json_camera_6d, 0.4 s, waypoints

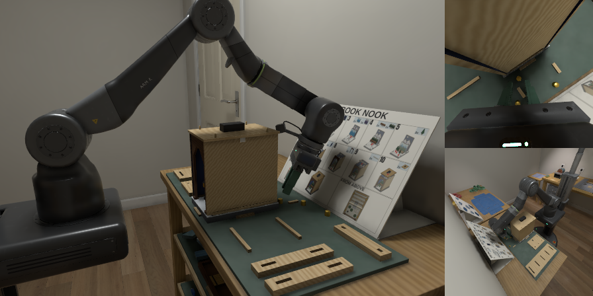R 180 110 856, -37 88 29, 14 -25 96, 25. Base. Camera 377, -3 -97 -24
{"arm": {"position": [0.180, 0.110, 0.856], "rotation": [-0.916, -0.400, 0.034, 0.145, -0.249, 0.958], "gripper": 0.025}, "base": [0.000, 0.000, 0.000]}

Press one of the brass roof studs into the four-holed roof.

{"arm": {"position": [0.167, 0.140, 0.865], "rotation": [-0.916, -0.400, 0.035, 0.145, -0.249, 0.957], "gripper": 0.025}, "base": [0.000, 0.000, 0.000]}
